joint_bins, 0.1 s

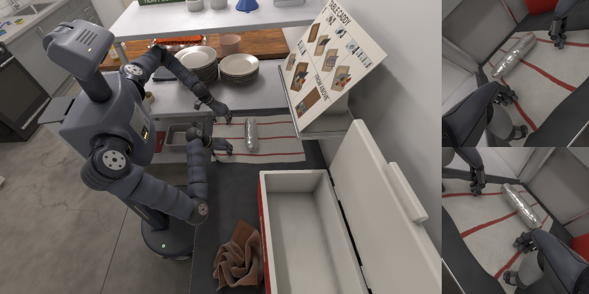R joints 40 15 -78 117 7 -95 70, 399 50 16, 1 1 -100, 98 21 1, 55, tips 15 12 125, 21 82 125, 4 82 125, -12 83 122, -27 85 109. L joints 53 77 -86 125 36 -39 46, 428 270 15, 1 0 -100, -92 39 -1, 56, tips 15 -11 125, 21 -82 125, 4 -82 125, -12 -83 121, -28 -85 109. Torso joints 761. Base. Camera 407 -580 848, 0 62 -78, 99 -11 -9

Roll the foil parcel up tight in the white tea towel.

128 128 128 128 128 128 128 154 128 126 128 128 130 128 128 130 128 128 130 128 128 129 128 128 128 128 128 127 128 128 154 128 128 128 128 128 128 128 128 128 128 128 128 128 128 128 128 128 128 128
